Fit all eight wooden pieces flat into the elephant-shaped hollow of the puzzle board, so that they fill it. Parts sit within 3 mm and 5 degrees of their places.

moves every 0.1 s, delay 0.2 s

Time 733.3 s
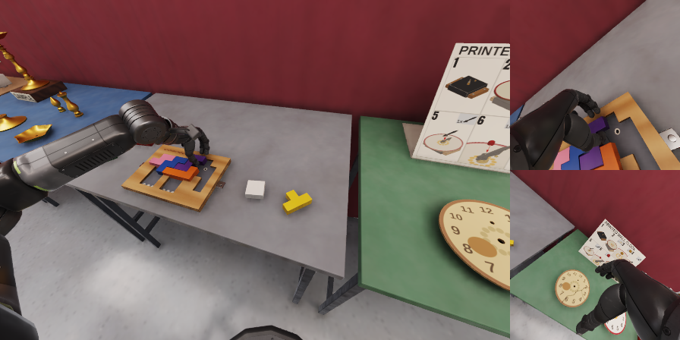C547 R604525264500600500528500596096t515488623i521606624m504606625r487607622l472604602e624516178 L452597362501600501473501404044t515483625i524423625m506423626r490459566l478460559e384556287 E517533

L553489468500484500500e530499530
L557494466500483500500e538500535
L557498466500483500500e548502538
L557499466499483500500e557503539
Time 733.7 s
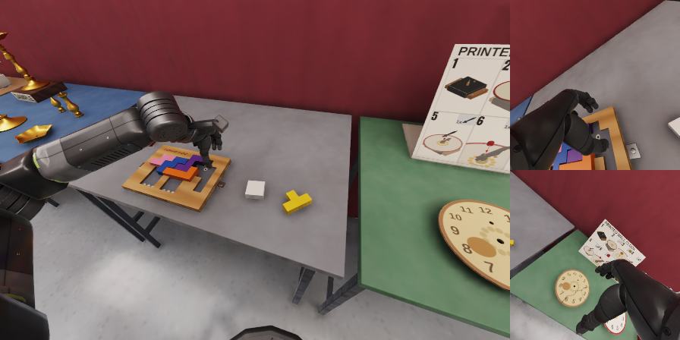C547 R604525264500600500528500596096t515488623i521606624m504606625r487607622l472604602e624516178 L470592351501600501493501400063t515492625i524414625m506414625r490460566l479461560e394556298 E517533

L557499466499483500500e565500536
L557499466499484500500e569486532
L557499466499484501500e571470526
L556499466499484501500e575460518
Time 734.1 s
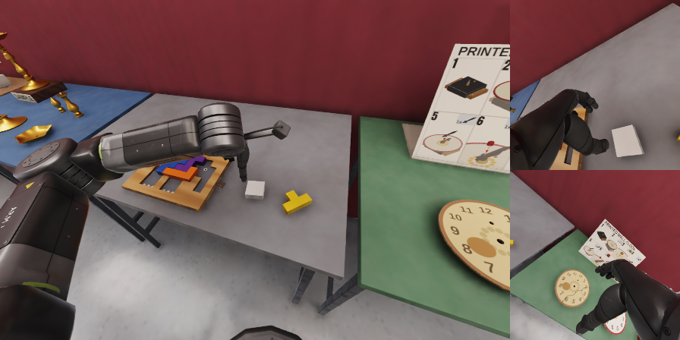C547 R604525264500600500528500596096t515488623i521606624m504606625r487607622l472604602e624516178 L493592338501600501516501401063t515492625i524414625m506414625r490460566l479461560e418555312 E517533

L553500468500484500500e574459508
L548504470500485500500e570464500
L535508478500488500500e554474496
L521510487499492499500e532485496
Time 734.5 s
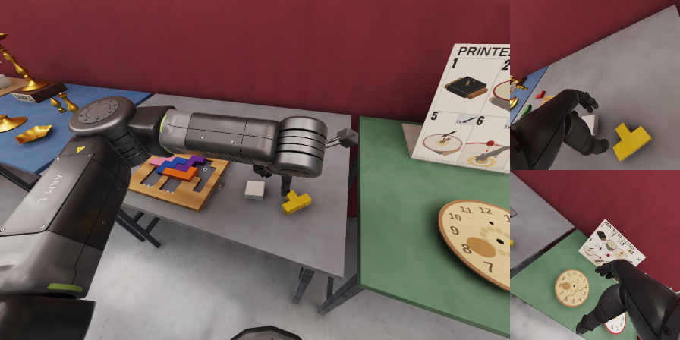C547 R603525264500600500528500596096t515488623i521606624m504606625r487607622l472604602e623516178 L515593325499600501537501407063t515492625i524414625m506414625r490460566l479461560e447540317 E517533

L508510494e515491497
L502508498e506493498
L499505499500500500500e503493498
L499502499e503493498
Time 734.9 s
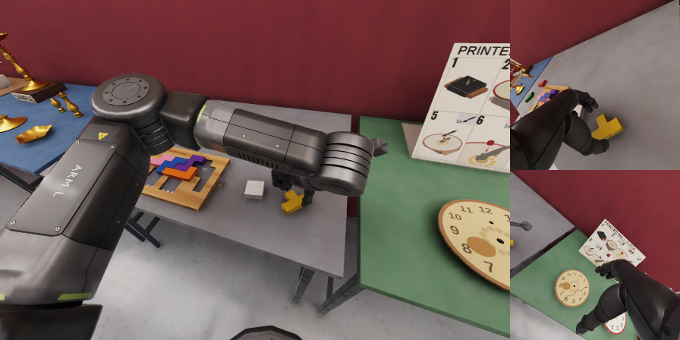C547 R603525264500600500528500596096t515488623i521606624m504606625r487607622l472604602e623515178 L521597321500600500544500410063t515492625i524414625m506414625r490460566l479461560e456534315 E517533

Le501495499
L499500500
hold
hold
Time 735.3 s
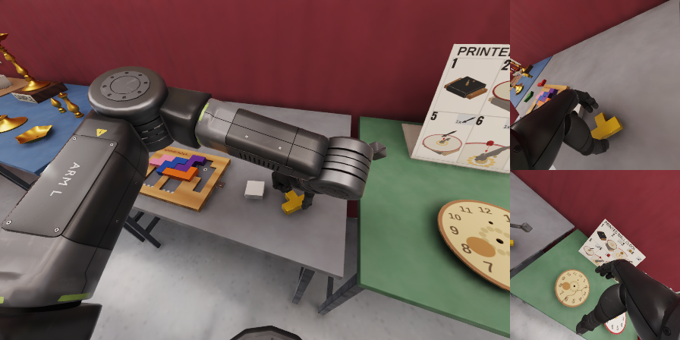C547 R603525264499600500528500596096t515488623i521606624m504606625r487607622l472604602e623516178 L521598321500600500543500410063t515492625i524414625m506414625r490460566l479461560e457533315 E517533

hold
L499507499t500496500i500505500m500505500
L498515499
L498514500t500496500i500505500m500505500
L499506500t500497500i500505500m500505500
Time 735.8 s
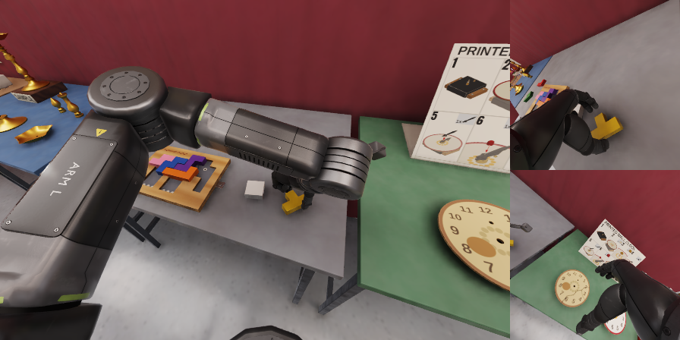C547 R603525264500600500528500596096t515488623i521606624m504606625r487607622l472604602e623516178 L521600322500600500543500410058t515490625i524417625m506417625r490460566l479461560e457534316 E517533

Lt500497500i500505500m500505500
Lt500497500i500505500m500505500
Lt500496500i500505500m500505500
Lt500501500i500505500m500506500
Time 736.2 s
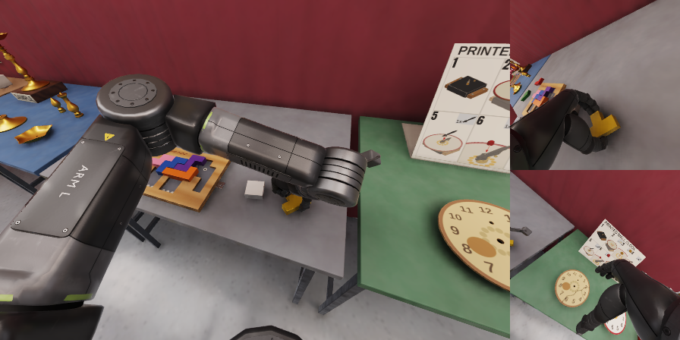C547 R603525264500600500528500596096t515488623i521606624m504606625r487607622l472604602e623516178 L521603322500600500544500410048t515486625i524423625m506423626r490460566l479461560e457535316 E517533

Lt500496499i499501500m500502499r500500499
Lt501488498i499503499m500503498r500500497l500500498
Lt502480497i499505499m500505498l500500497
Li499508499m500507498r500500497l501500497
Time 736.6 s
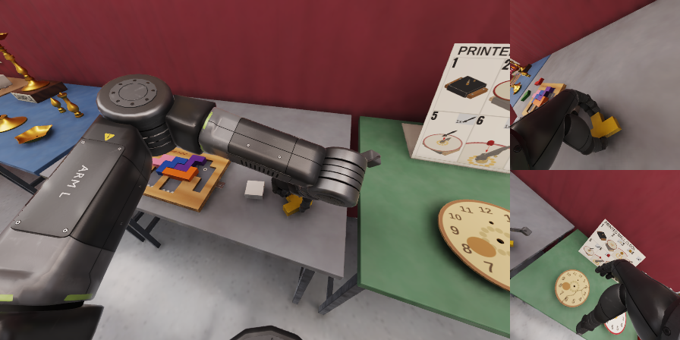C547 R603525264500600500528500596096t515488623i521606624m504606625r487607622l472604602e623516178 L521603322500600500543500410046t515486624i524425625m506425625r490460565l479461559e457536316 E517533

Lt501482498i499510499m500510498r500500497l501499497
Li499511498r500500497
Lt500483497i499510498r500500497l500500498
L499493499t501482497r500500497l500500498
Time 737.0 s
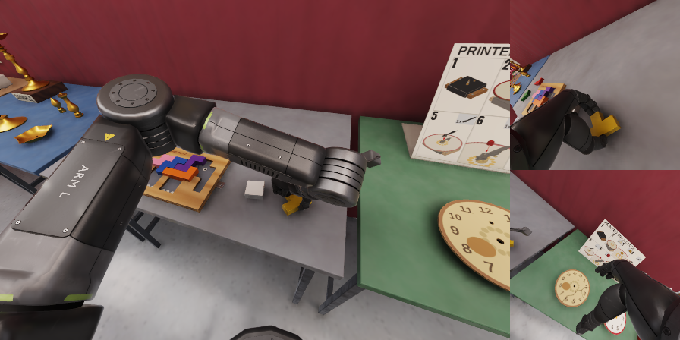C547 R603525264500600500528500596096t515488623i521606624m504606625r487607622l472604602e623516178 L521603322500600500543500410044t515485625i524426626m507426625r490460561l479460555e457536316 E517533

L499482499e498485497
L490471504500505499500t501481497r500499497l500499498e485469494
L475464513500512499500e463466493
L459469521500517500500e438476494
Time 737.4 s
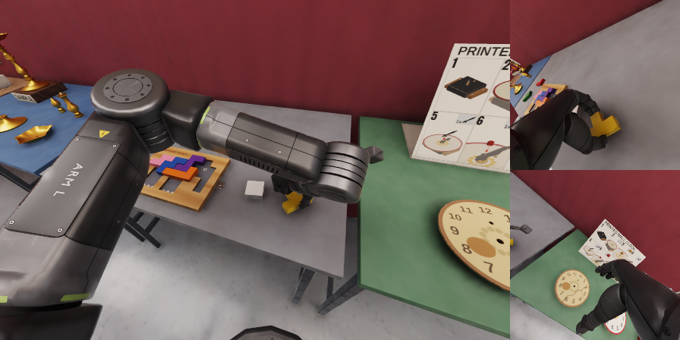C547 R603525264500600500528500596096t515488623i521606624m504606625r487607622l472604602e623516178 L520597322500600500542500409044t515485625i524426625m507426625r491460558l479460553e455530315 E517533

L449481527500518500500r499499499l500499499
L445493529500518500500
L444498530500518499500
L443499530500519499500r500498499
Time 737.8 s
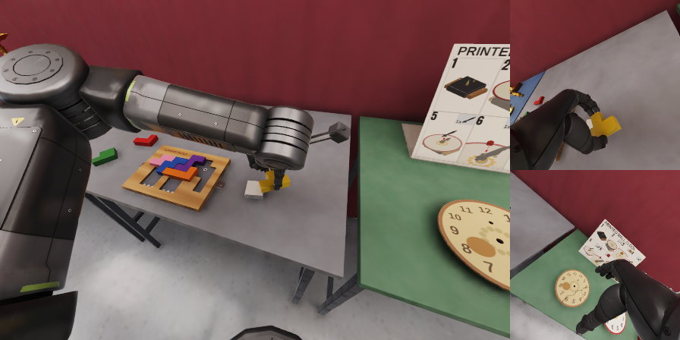C547 R603525264500600500528500596096t515488623i521606624m504606625r487607622l472604602e623516178 L502589332500600500519500402044t515485625i524426625m507426625r490458556l478459551e428525311 E517533

L443499529500519500500
L443499530501518500500
L444499530501518500500
L446501529500518500500
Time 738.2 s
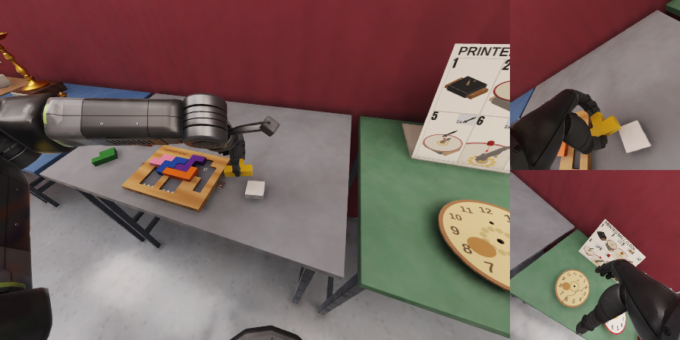C547 R604525264499600500528500596096t515488623i521606624m504606625r487607622l472604602e624516178 L479589344501600500493500400044t515485625i524426625m507426625r490457556l478459551e400533300 E517533

L449503527500517500500e466515470
L460507521501514499500e477511477
L475509513501510499500
L488510505
